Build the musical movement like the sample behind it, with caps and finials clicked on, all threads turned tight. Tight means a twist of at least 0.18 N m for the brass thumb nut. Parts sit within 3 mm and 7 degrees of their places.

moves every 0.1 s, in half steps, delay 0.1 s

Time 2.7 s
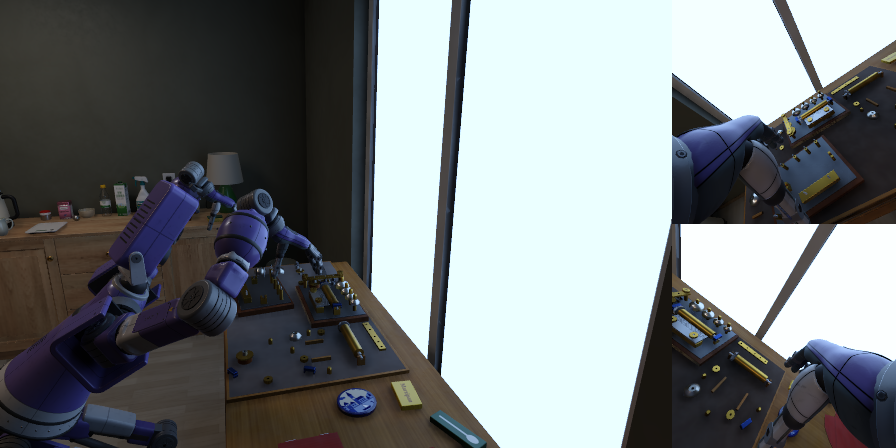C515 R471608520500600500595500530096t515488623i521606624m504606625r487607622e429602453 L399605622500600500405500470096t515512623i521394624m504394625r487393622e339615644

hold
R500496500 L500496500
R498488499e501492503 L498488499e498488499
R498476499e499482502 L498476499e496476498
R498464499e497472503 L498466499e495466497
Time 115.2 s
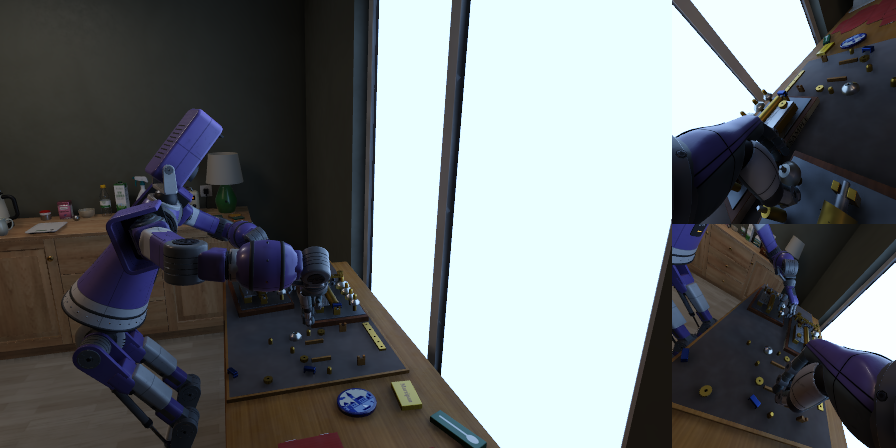C515 R480637503499600500493500600000t515542624i524551625m506550625r490541561e414584473 L449668622502600496404503529047t515484625i523423625m506423626r490459565e376627690

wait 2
L500498500
L500490500
L500478500
L501466494
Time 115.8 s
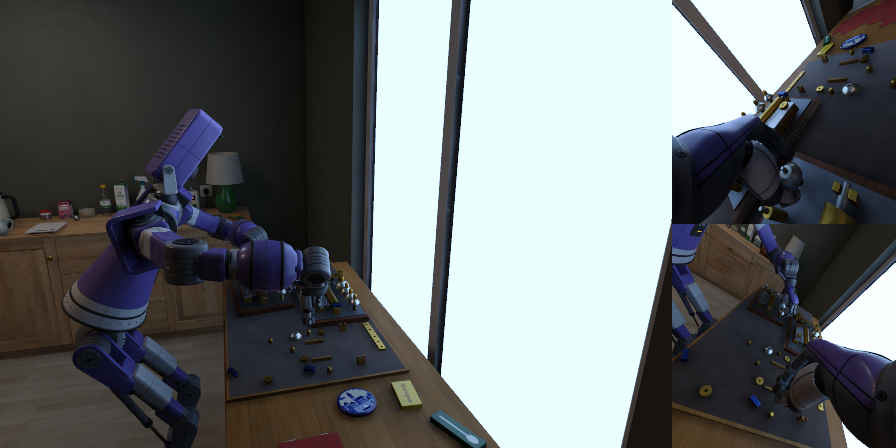C515 R480637503499600500493500600000t515542624i524551625m506550625r490541561e414584473 L449667622503600496404504529046t515484625i523423625m506423626r490459566e377627690

L502458486
L510456469t500505500i500495500m500495500
L515466448
L521484426e564508448
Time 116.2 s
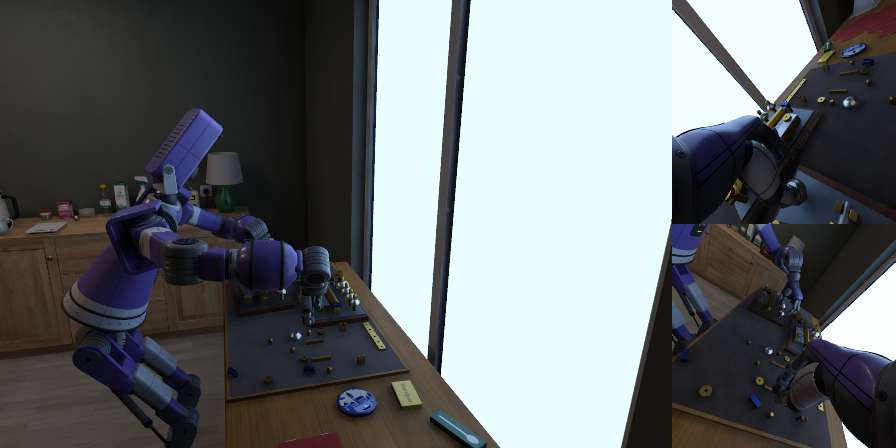C515 R480637503499600500493500600000t515542624i524551625m506550625r490541561e414584473 L450658617503600496404504529050t515486625i523421626m506420626r490459566e381625688

L524504410502500501500e567514432
R500500500 L527518402e564522419
L528524401501500498500e555522415
L527528398501500498500e548522410
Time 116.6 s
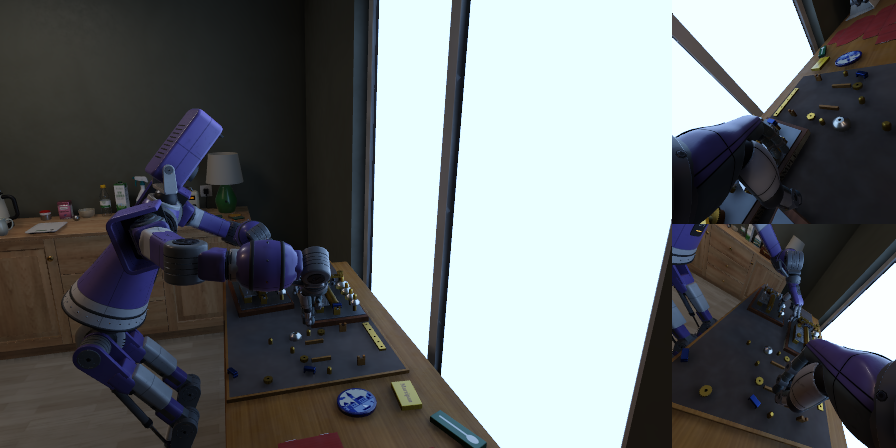C515 R480637503499600500493500600000t515542624i524551625m506550625r490541561e413583473 L456659598502600497404503529055t515489625i523418625m506418626r490459566e395628674

L526528402e541516411
L526532402501500498500e535514410
L527532404501500498500e528510410
L524532414e520508419
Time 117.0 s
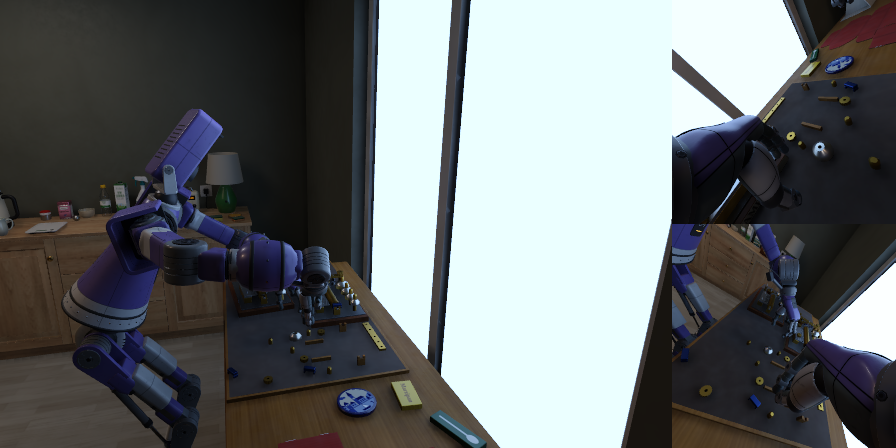C515 R480637503499600500493500600000t515542624i524551625m506550625r490541561e413584473 L462666576503600498404503529056t515489625i523418625m506418626r490459566e405632654

L518532427e512506431
L513526453
L508520473
L503514488
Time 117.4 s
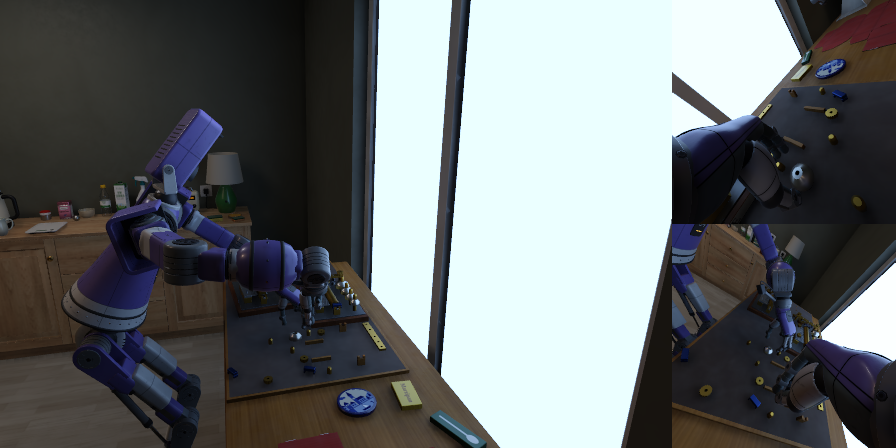C515 R480637503500600500493500600000t515542624i524551625m506550625r490541561e413583473 L465672562502600499404503529056t515489625i523418625m506418626r490459566e408633639

L502504496501500498500
hold
hold
hold
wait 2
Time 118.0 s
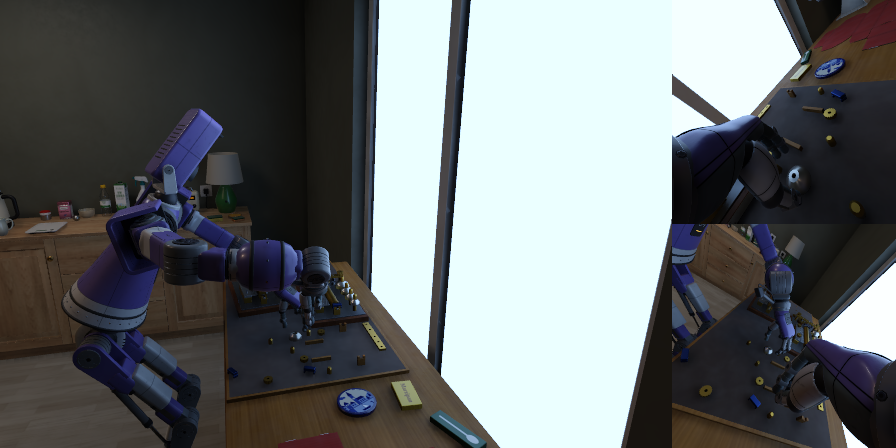C515 R480637503499600500493500600000t515542624i524551625m506550625r490541561e413583473 L466673561503600499404503529056t515489625i523418625m506418626r490459566e408633637

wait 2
L500510500
L500522500
L498532499
L498534499
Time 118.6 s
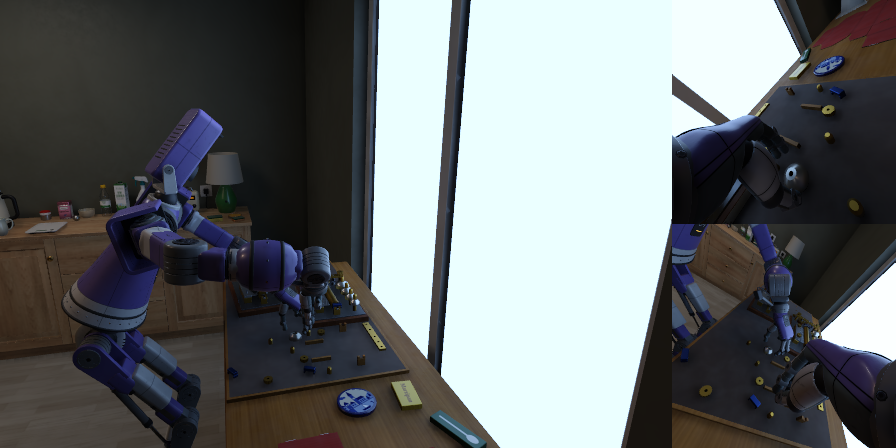C515 R480637503499600500493500600000t515542624i524551625m506550625r490541561e413583473 L466676561503600499404503529056t515489625i523418625m506418626r490459566e407634637

L500528500
L500518500
L500510500
hold
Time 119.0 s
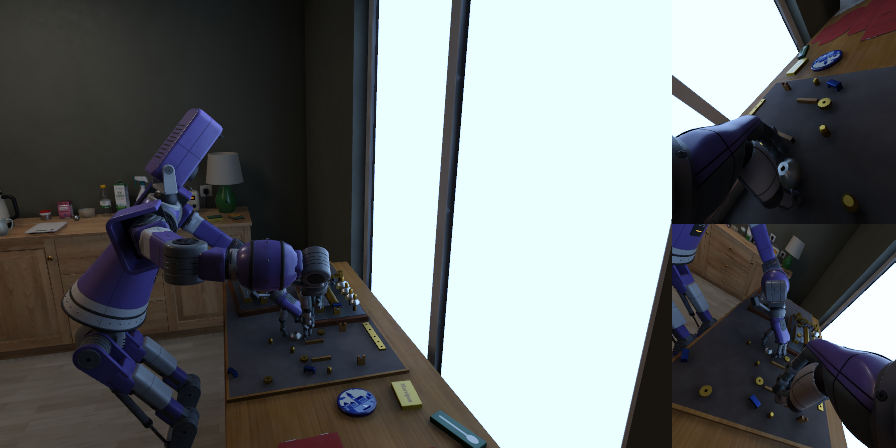C515 R480637503500600500493500600000t515542624i524551625m506550625r490541561e413583473 L465681561503600499404503529056t515489625i523418625m506418626r490459566e406636636

hold
Lt501496500i500503500m500503500
Lt501494500i500505500m500505500
Lm500505500
Li500505500m500505500
Li500505500m500505500
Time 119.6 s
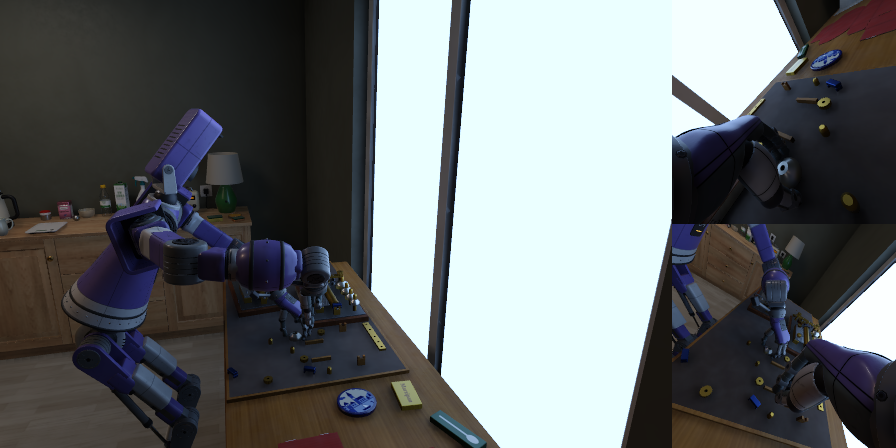C515 R480637503500600500493500600000t515542624i524551625m506550625r490541561e413583473 L465681561503600499404503529051t514488625i523422626m506422626r490459566e406636636

Li500505500m500506500
Lt501499500i500505500m500506500
Li500505500m500506500
Li500505500m500506500
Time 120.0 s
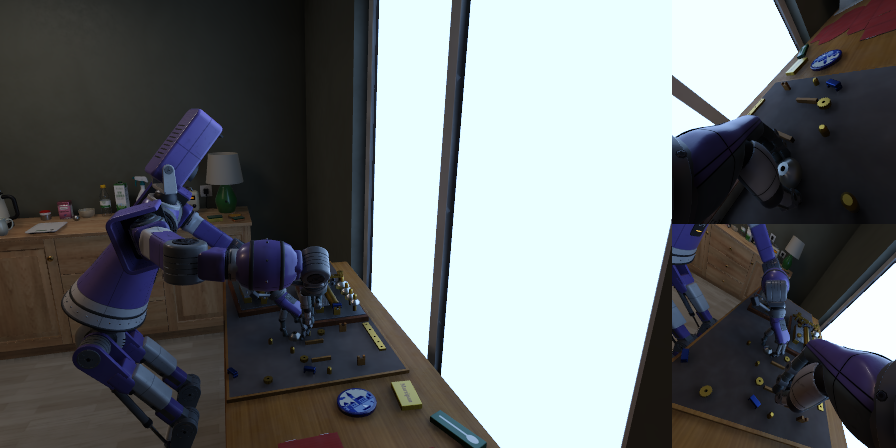C515 R480637503500600500493500600000t515542624i524551625m506550625r490541561e413583473 L465681561503600499404503529045t514488625i523428626m506428626r490459566e406636636

Li500505500m500506500
Li500505500m500506500
Li500505500m500506500
Li500506500m500501500
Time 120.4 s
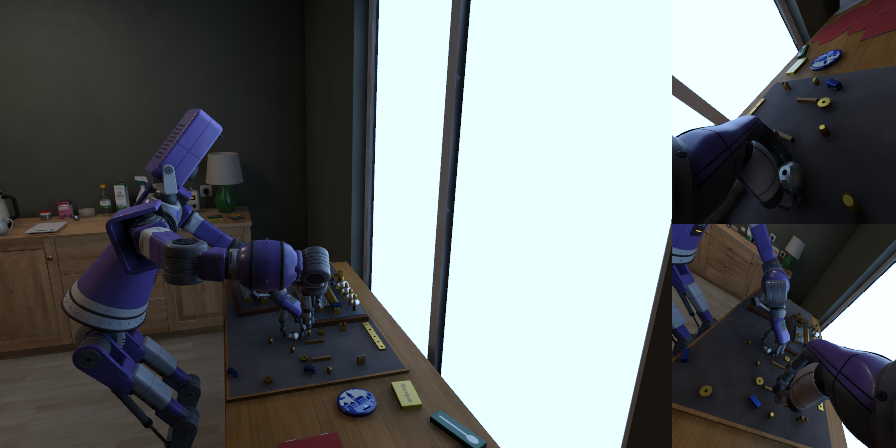C515 R480637503500600500493500600000t515542624i524551625m506550625r490541561e413583473 L465681561503600499404503529039t515488624i523434626m506435626r490459566e406636636

Li500506500m500500499
Lt501493499i500502499m500503498
Lt501487499i499503498m500506498r500500498
Lt501482498i499506497m500508497r500500497
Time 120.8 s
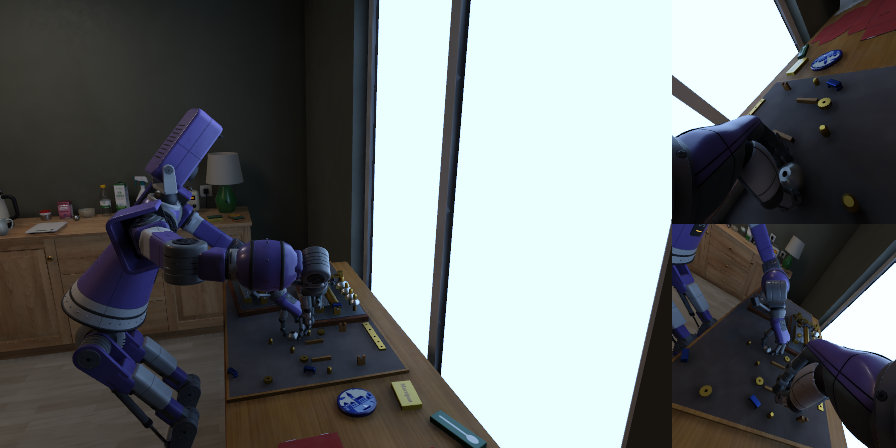C515 R480637503499600500493500600000t515542624i524551625m506550625r490541561e413583473 L466681561503600499404503529037t515489624i524438626m506437625r490459566e406636636

Lt502481498
Li499507498m499508497r500500497
Lr500500497
hold
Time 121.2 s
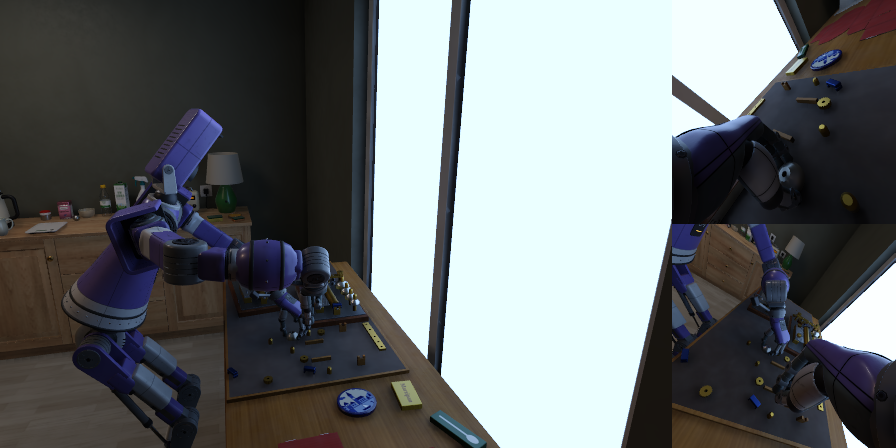C515 R480637503500600500493500600000t515542624i524551625m506550625r490541561e413583473 L465681561503600499404503529035t514488624i524438625m506438625r490459562e406636636

Lm500507498r500500497
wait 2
Lr500499498
hold
L502500501
L502494501r500499499
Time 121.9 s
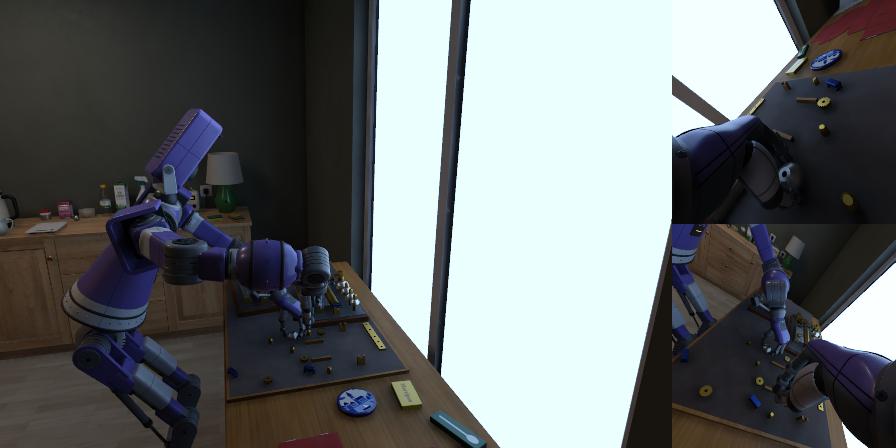C515 R480637503500600500493500600000t515542624i524551625m506550625r490541561e413583473 L465681561503600499404503529035t515488624i524438625m506438625r490458557e406636636

L501480503
L497464505
L493454521e510484527
L489450539e507482543
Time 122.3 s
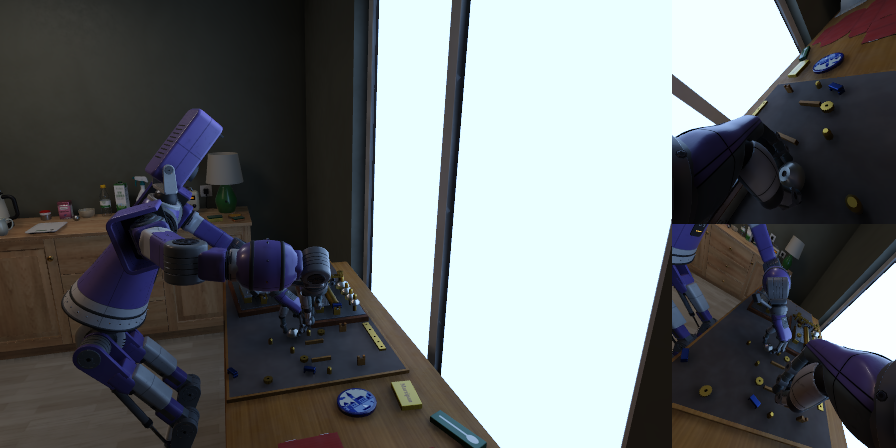C515 R480637503499600500493500600000t515542624i524551625m506550625r490541561e413583473 L465677562503600499404503529034t515487624i524438625m506438626r490457556e406635637

L485454561e496486562
L480460581e484490577
L475468592e476492586
L472468599t500482498m500508497r500499499e468488593
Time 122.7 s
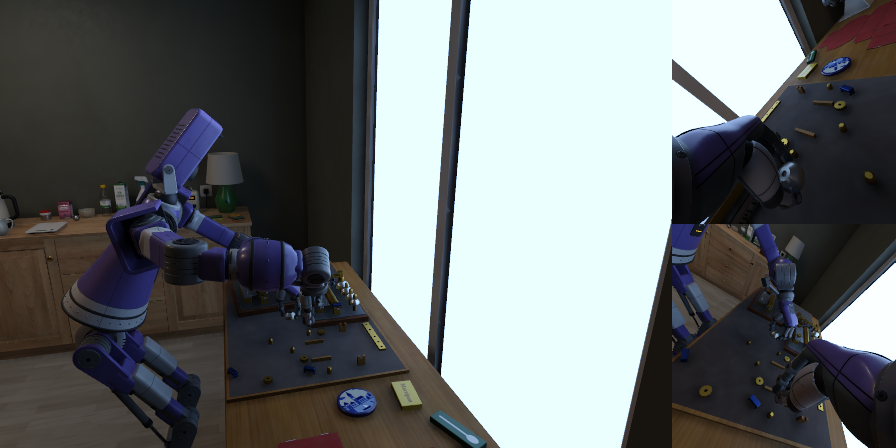C515 R480637503499600500493500600000t515542624i524551625m506550625r490541561e413583473 L462667574504600499404504529034t515487624i524438625m506438626r490457556e406632650

L471470601e462484592
L473472602e457482588
L473474602e449478587
L472476604e444474584
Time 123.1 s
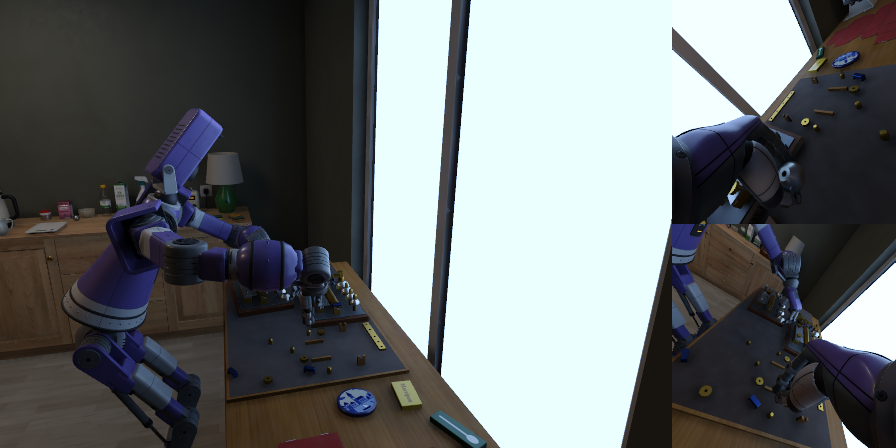C515 R480637503499600500493500600000t515542624i524551625m506550625r490541561e413584473 L456660596504600499404504529034t515487624i524438625m506438626r490457556e397629670

L474482600e437470579
L473488602
L474498594
L477512584
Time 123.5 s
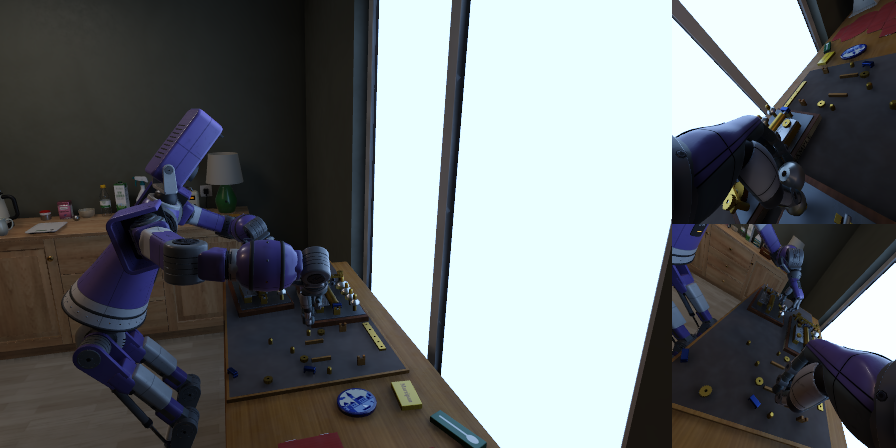C515 R480637503500600500493500600000t515542624i524551625m506550625r490541561e413583473 L450656618504600499404504529034t515487624i524438625m506438626r490457555e383623688

L482522562
L489526543
L495526520
L499520506
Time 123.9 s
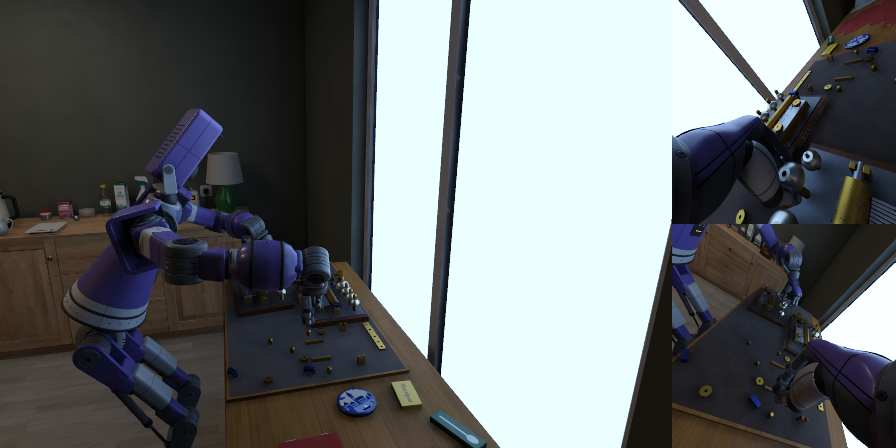C515 R480637503499600500493500600000t515542624i524551625m506550625r490541561e413583473 L446660633503600499404504529034t515487624i524438625m506438626r490457555e370620696

L499512502
L500504500
hold
hold
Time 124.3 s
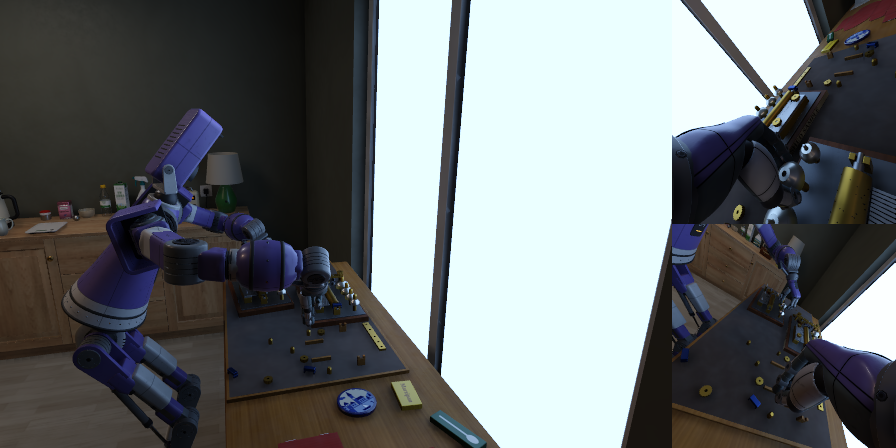C515 R480637503499600500493500600000t515542624i524551625m506550625r490541561e413583473 L446663634503600499404503529034t515487624i524438625m506438626r490457555e369621696

hold
Lm500509496
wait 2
L500504500502500501500
L501506498505500503500
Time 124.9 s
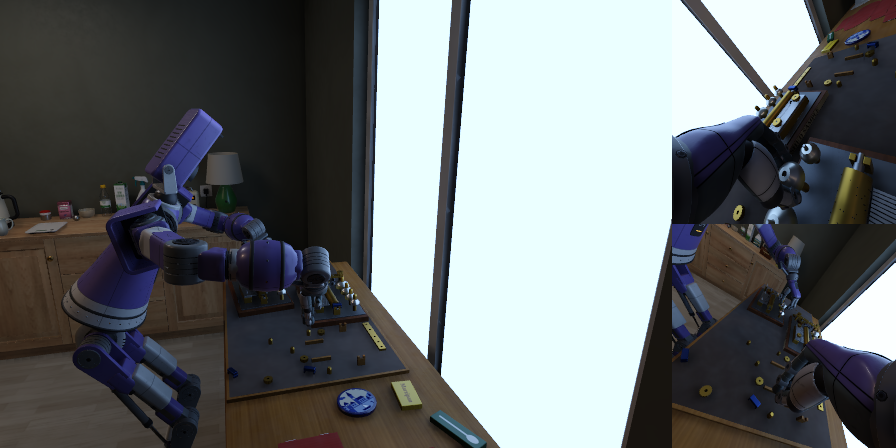C515 R480637503499600500493500600000t515542624i524551625m506550625r490541561e413583473 L446663634503600499404503529034t515487624i524438625m507438626r490457555e369621696

L501510498
L501512498504500502500
L498512499
L498508499
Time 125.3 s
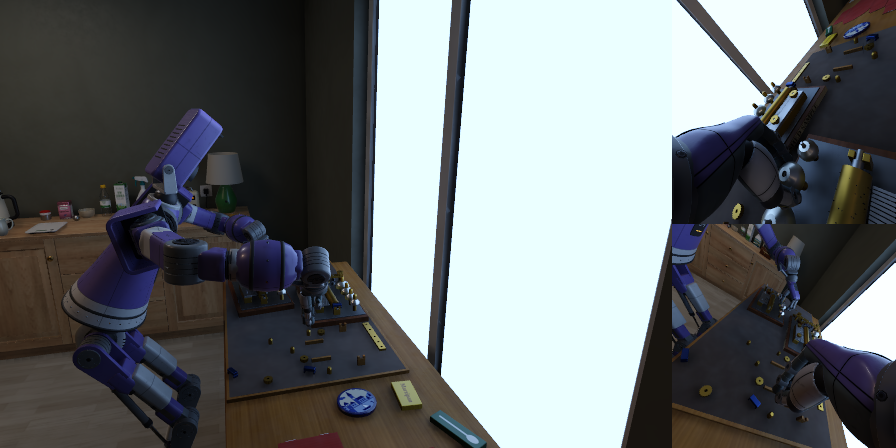C515 R480637503499600500493500600000t515542624i524551625m506550625r490541561e413583473 L446665633502600502404501529034t515487624i524438625m507438626r490457555e371622695

hold
Li499506499m499509496
L500500500
hold
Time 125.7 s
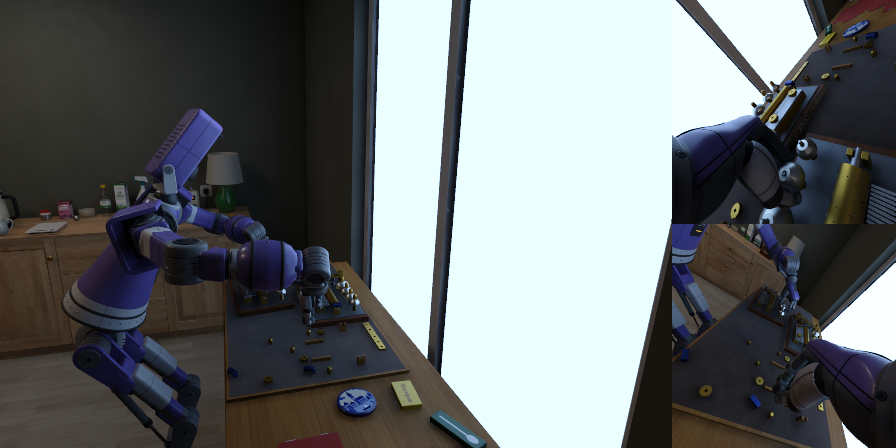C515 R480637503499600500493500600000t515542624i524551625m506550625r490541561e413583473 L446666633502600502404501529034t515487624i524438626m507438626r490457555e370622695

hold
L500506500
L500512500
L500514500
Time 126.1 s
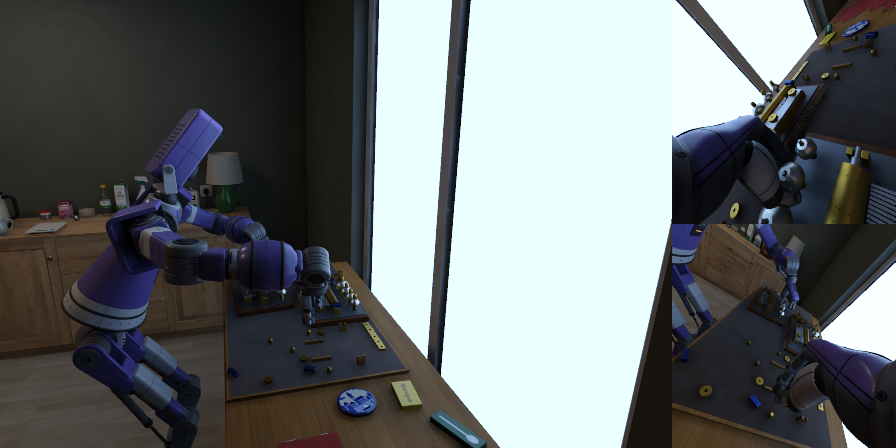C515 R480637503499600500493500600000t515542624i524551625m506550625r490541561e413583473 L446667633502600502404501529034t515487624i524437626m507438626r490457555e370622695

L500512500
L500508500
hold
hold
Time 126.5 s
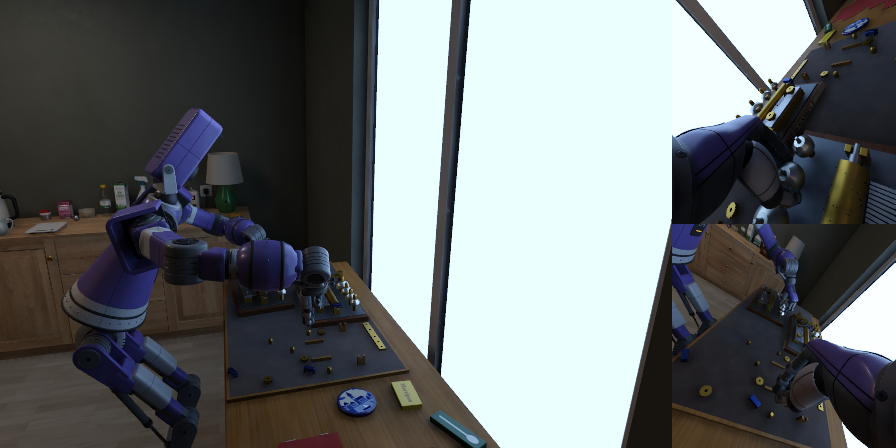C515 R480637503499600500493500600000t515542624i524551625m506550625r490541561e413583473 L446669633502600502404501529034t515487624i524438626m507438626r490457555e370623695

Rt500502500i499501501m500498499
Rt500490502i501513503m499493492
Rt499473504i499532504m499487475r500500501
Rt498458501i494544499m499490459r500500503
Rt500457497i493538497m501499462r500499505
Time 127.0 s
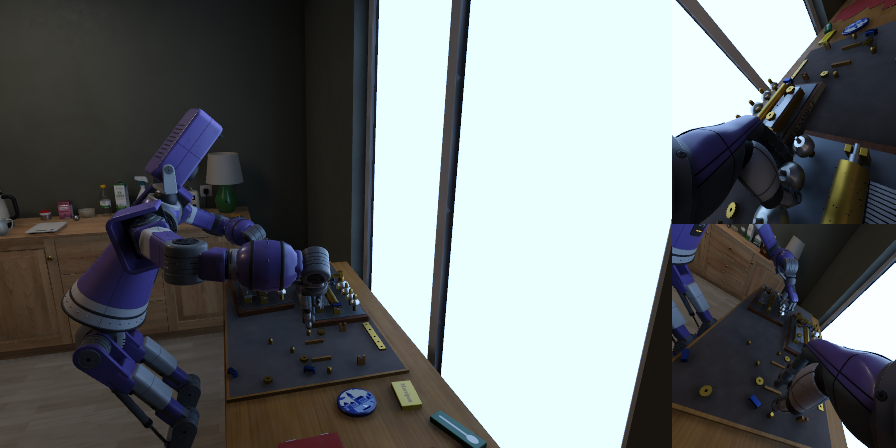C515 R480637503499600500493500600013t515526627i524569629m505539608r490541561e413583473 L446669633502600502404501529034t515487624i524438626m507438626r490457555e370623695

Rt501469495
Ri496516495
Rm501502497
Rm500502497
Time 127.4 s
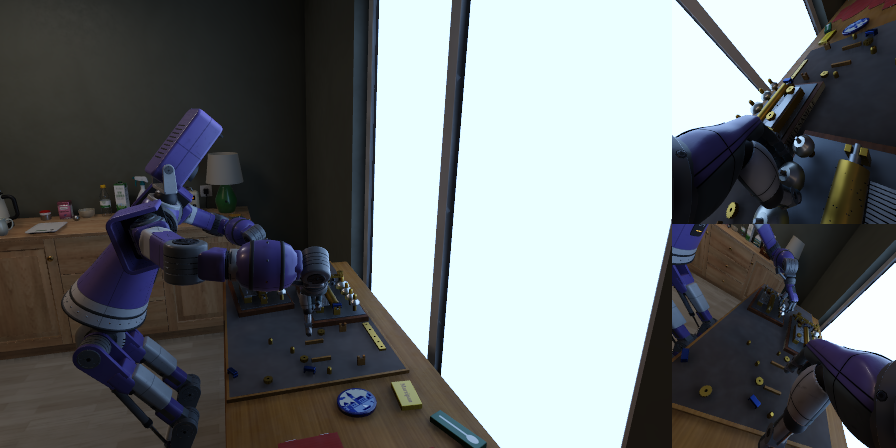C515 R480637503499600500493500600066t515489623i516598626m506542577r490540566e413583473 L446669633502600502404501529034t515487624i524438626m507438626r490457555e370623695

hold
hold
hold
R490506502500496500500 Lt500489499i499504499m500506498
R476514504500492500500t500508501i500499500 Lt500497500i500501500m500502500
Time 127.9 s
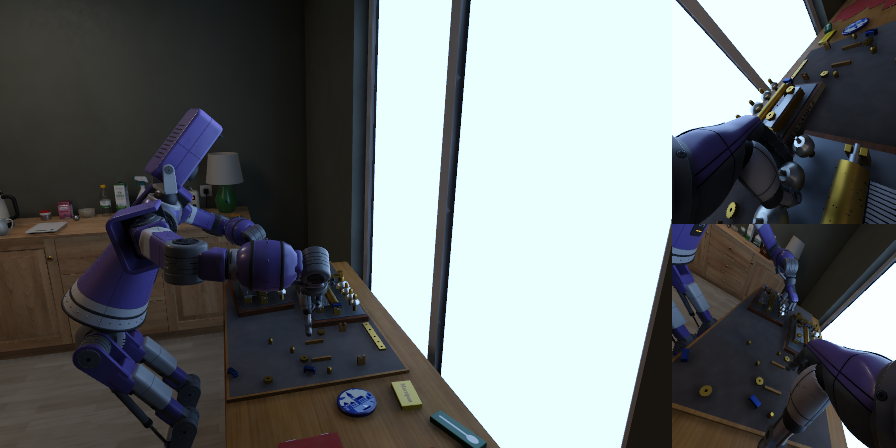C515 R480637503500600500493500600069t515488623i516601625m506543574r490540566e413583473 L446669633502600502404501529034t515487624i524438626m507438626r490457555e370623695

R457526507500484500500t500514501i500493500 Lt500501500i500499500m500499500
R441538508500476500500t500517501i500490500 Lt500501500i500498500m500498500
R424548511500470500500t500514500 L500500500t500502500i500498500
R414552515500466500500t499514500i499492499 L500494500t500502500i500497500m500498500
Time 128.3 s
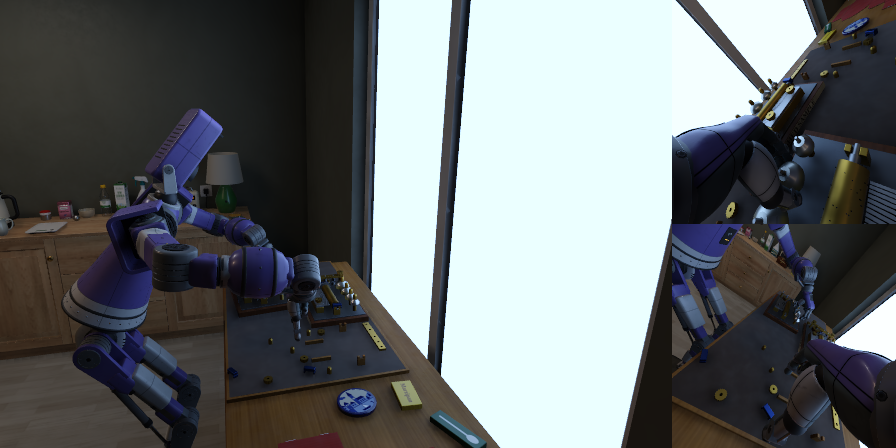C515 R469643504500600500479500598050t515503624i516592626m506543574r490540566e409585469 L446669633502600502404501529038t515489625i524436626m507436626r490457555e370623695

R411554516502466501500t499512500i499489499 L500482500t500505500i500491500m500491500r500501502
R412554514502466501500t500506500i500488500 L499470502t500506499i500484499m500483499r500501505
R410556514500464500500t500504500i500494500 L498456510t500503499m500486499r500501506e503474512
R410554514500464500500t501500500 L496448522t500497500i500494500m500494500r500501505e495464520
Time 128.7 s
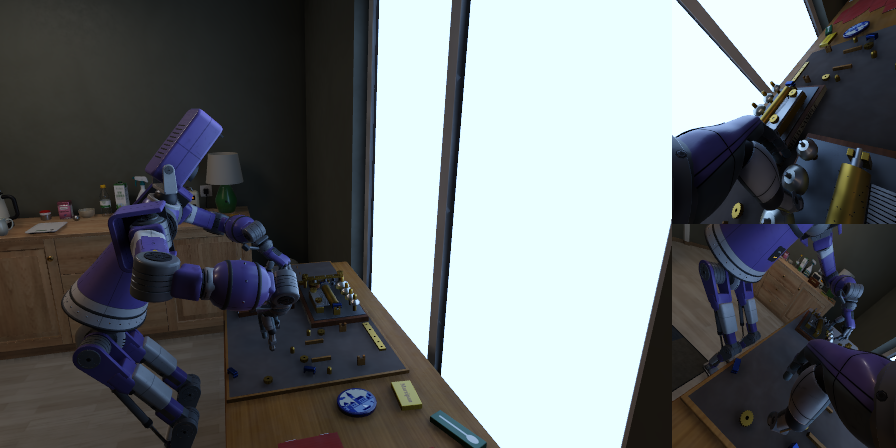C515 R450655508500600500454500589032t515515624i515579625m506543574r490540566e399589464 L446664634502600502404501529055t515494624i524424626m507424626r490458559e370622695

R409556515501466503500t501508499i501493499m500500498r500500499 L491448544t500501500i500495500m500495500r500501505
R416554514502468501500t500499500i500499500m501500500r501500500 L486454564t500507500i500491500m500491500r500502504
R431550512500472500500t500507499i500491499m500500499r500500499 L480464581497498501500t500506500r500501503
R447544509500480500500t499497501i499502501m500500501r500500501 L478470596t500503500
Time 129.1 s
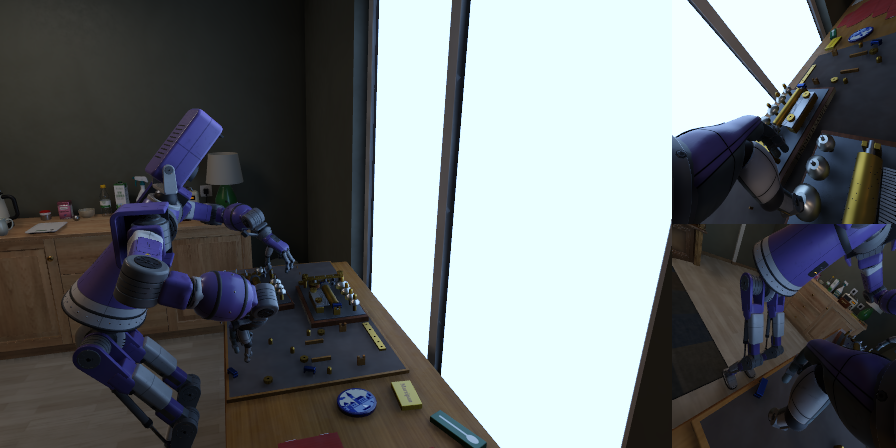C515 R431668511500600500433500574026t515518624i515576625m506543574r490540566e393591462 L443653645502600502404501529067t515497624i524414626m507415625r490459565e365613701

R466532506500488500500t500498501 L476474604t500498500r500500501
R483520503500494500500 L477476602499500502500t500497500
Rt500499500i500502500 L477476606
L476474604
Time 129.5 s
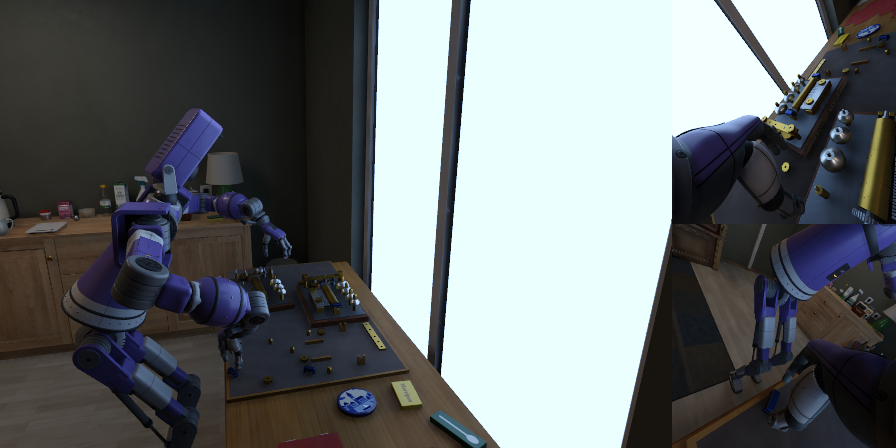C515 R424674512501600500427500568029t515516625i515577626m506543574r490540566e392591462 L438647667501600501404501528070t515496624i524411625m507411625r490460566e349602707

L475476601499498502500
L477476602
L477474606
L477474602499500502500
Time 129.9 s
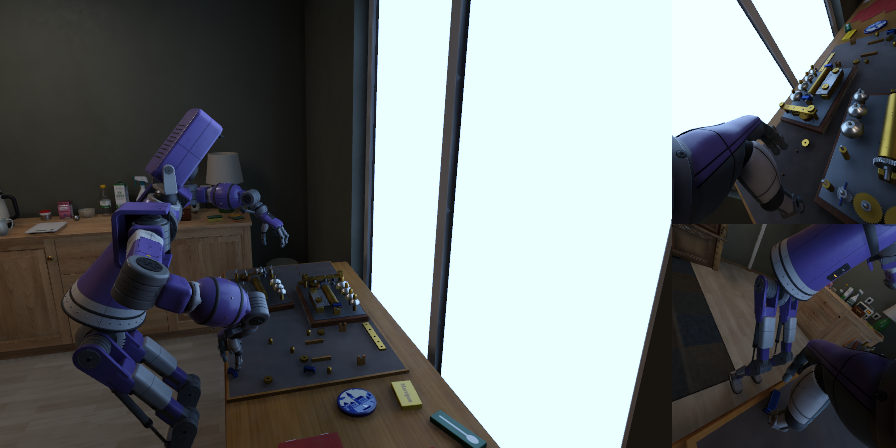C515 R424674512501600500427500568029t515516624i515577626m506543574r490540566e392591462 L433642690501600500404501527070t515496624i524411625m507411625r490460566e337592708

L478478591
R500502500 L482482578
L487488556
L493492534
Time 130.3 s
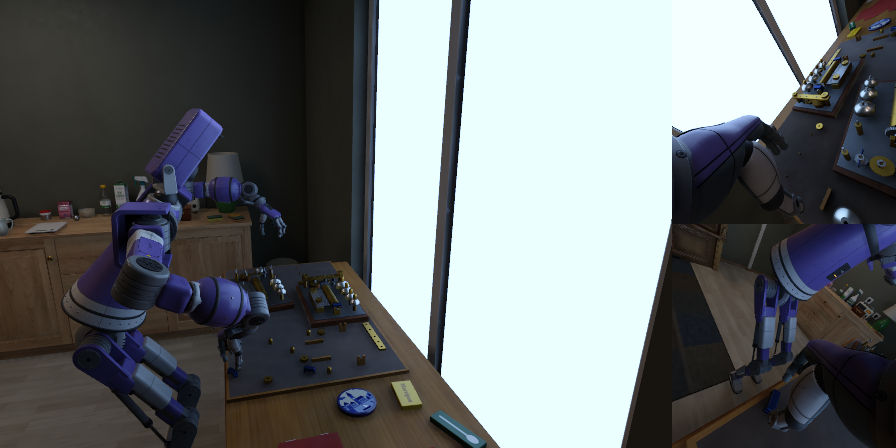C515 R424674512500600500427500568029t515516624i515577626m506543574r490540566e392591462 L428637708500600500404500527070t515496624i524411625m507411625r490460566e333588707

L498496514
hold
hold
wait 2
R501506498
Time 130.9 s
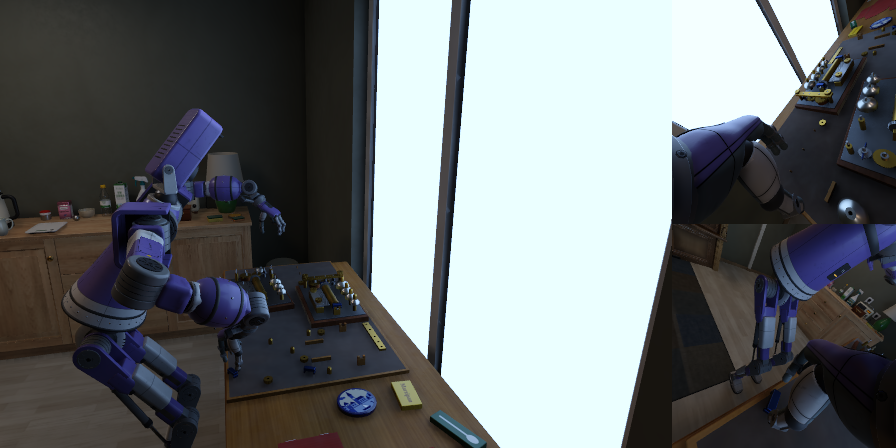C515 R424674512500600500427500568029t515516624i515577626m506543574r490540566e392591462 L428637711500600500404500527070t515496624i524411625m507411625r490460566e333588707

R501514498499498502500
R501524498
R501528498
R498522499
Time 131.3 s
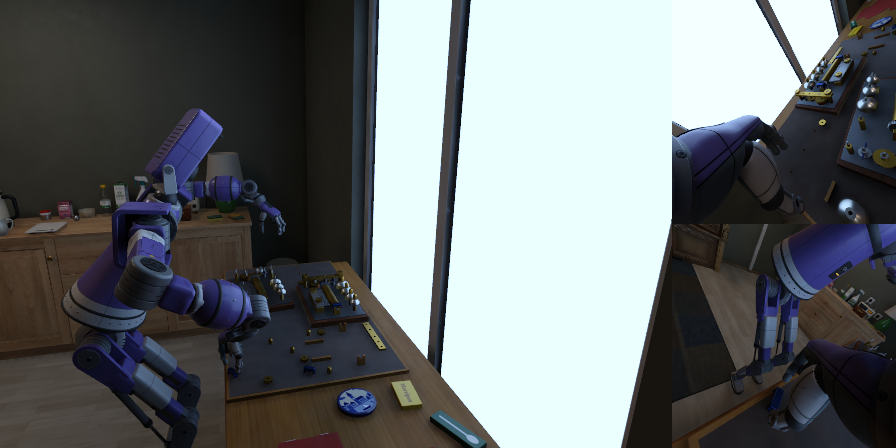C515 R424677512500600500426500568029t515516624i515577626m506543574r490540566e394592463 L428637711500600500404500527070t515496624i524411625m507411625r490460566e333588707

R500514500
R500508500
hold
hold
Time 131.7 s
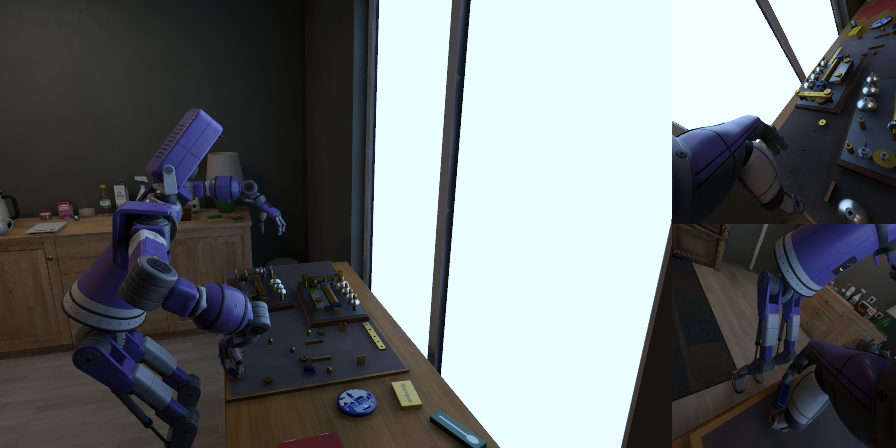C515 R424681512500600500426500568029t515516624i515577626m506543574r490540566e396592463 L428637711500600500404500527070t515496624i524411625m507411625r490460566e333588707

Rt500503500i500497500
Rt500505500i500494500
Rt500505500
Rt500505500i500494500
Rt500504500i500494500
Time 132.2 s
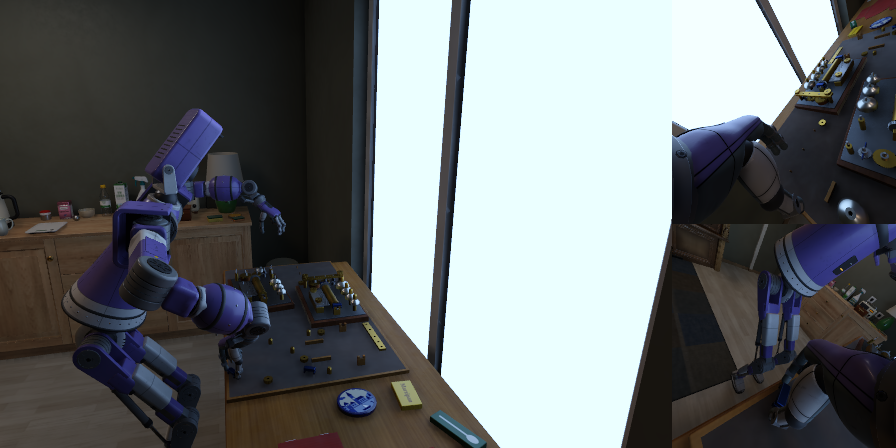C515 R424681512500600500426500568023t515520624i515573626m506543574r490540566e396592463 L428637711500600500404500527070t515496624i524411625m507411625r490460566e333588707

Rt500504500i500494500
Rt500504500i500494500
Rt500503499i500496499r500500499
Rt500509498i501491497m500500498r500500498
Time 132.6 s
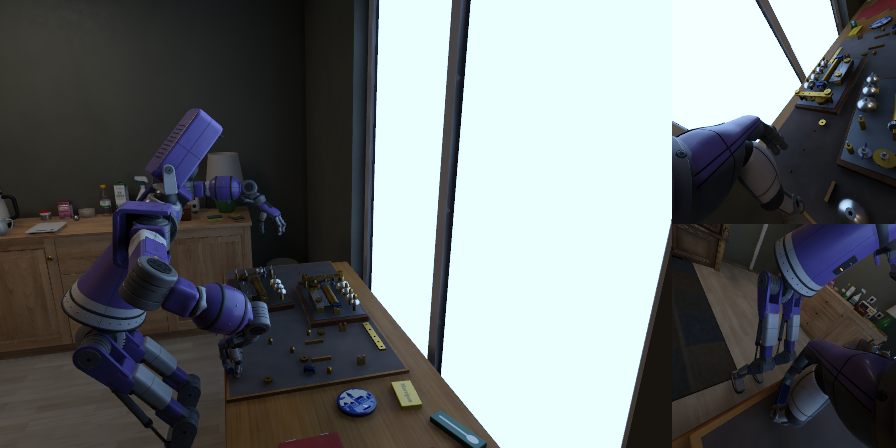C515 R424681512500600500426500568018t515523625i515568626m506543574r490540566e396592463 L428637711500600500404500527070t515496624i524411625m507411625r490460566e333588707

Rt501514497i502486496m500500497r500500497
Rt501515496i502486496m500500497r500500497
Ri502486496m500500497r500500497
Rt501515496m500500497r500500497
Rm500500497r500500497
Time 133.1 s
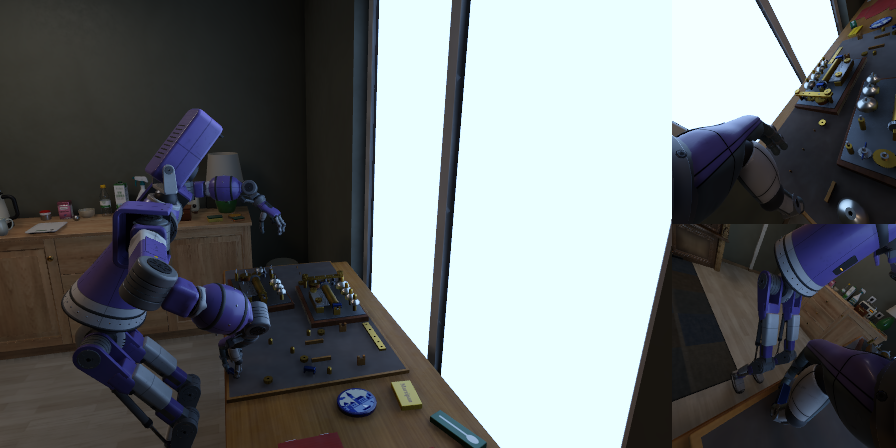C515 R424681512500600500426500568016t515524624i515567625m506543570r490540562e396592463 L428637711500600500404500527070t515496624i524411625m507411625r490460566e333588707

Rm500500497r500500497
R500498500
R500490500m500500497r500501497
R502480501
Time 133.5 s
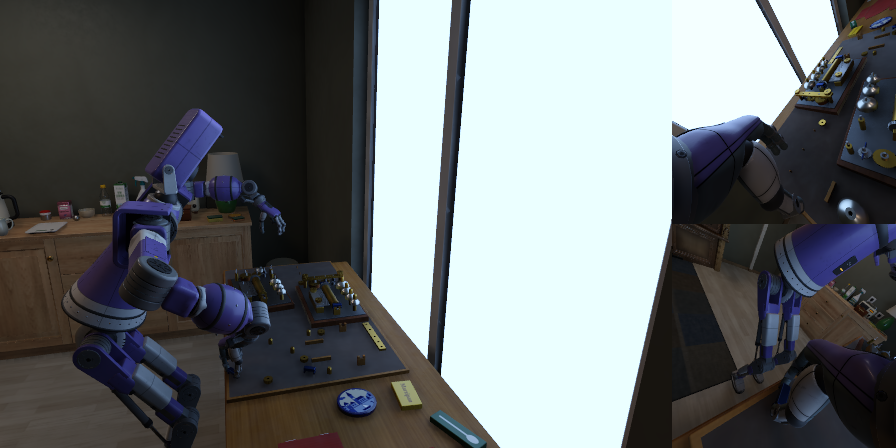C515 R424680512500600500426500568016t515524624i515567625m506544567r490540559e396592463 L428637711500600500404500527070t515496624i524411625m507411625r490460566e333588707

R501470507500496500500m500500497
R502460519500494500500m500501498r500501499
R502458538500488500500
R504462557500482500500
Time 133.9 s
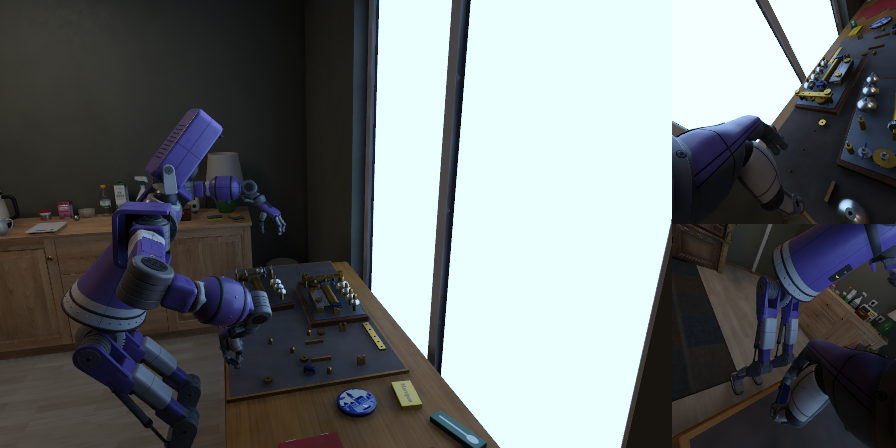C515 R425673515500600500424500565016t515524624i515567625m506544564r490541557e394592463 L428637711500600500404500527070t515496624i524411625m507411625r490460566e333588707

R506474578502476501500t502515497m500501499r500501499e568494529
R507482594502472501500e589490546
R509484599500470500500e595492557
R506486602500470500500e596492569
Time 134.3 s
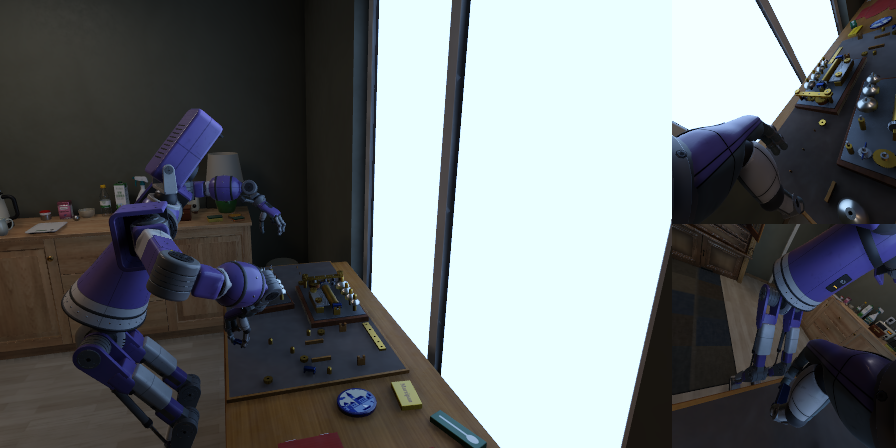C515 R426668532500600500413500549017t515524624i515567625m506545563r490543556e407590469 L428637711500600500404500527070t515496624i524411625m507411625r490460566e333588707

R505488604500468500500
R509488601502470501500 L499500502
R508488603502470501500
R507488600502470501500e569496603
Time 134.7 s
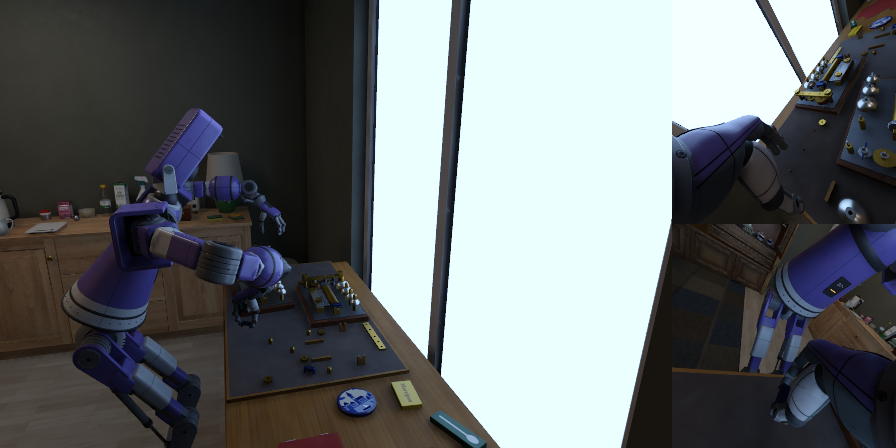C515 R428665555499600500404500528017t515524624i515567625m506545563r490543556e428589486 L428637712500600500404500527070t515496624i524411625m507411625r490460566e333588707

R508488603501468498500e563494613
R508486603501468498500e552498616
R506488602502470501500e539502615
R507488600502470501500e529502615
